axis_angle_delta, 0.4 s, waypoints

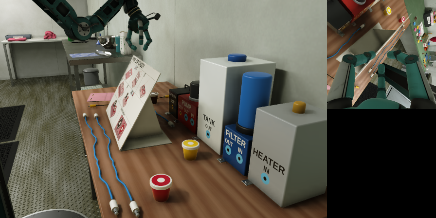R 536 -12 321, -23 -62 -75, -92 -12 38, 34, tips 0 -25 153, 21 12 153, -22 13 152. Base. Camera 72 -1056 450, 45 82 -35, 87 -48 0

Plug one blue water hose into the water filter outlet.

position: -0.4 -4.4 -2.8; rotation: -0.20 0.43 -0.88 17.9; gripper: 3.4; thumb: 0.0 0.0 0.0; index: 0.0 0.1 0.0; middle: 0.0 0.1 0.0
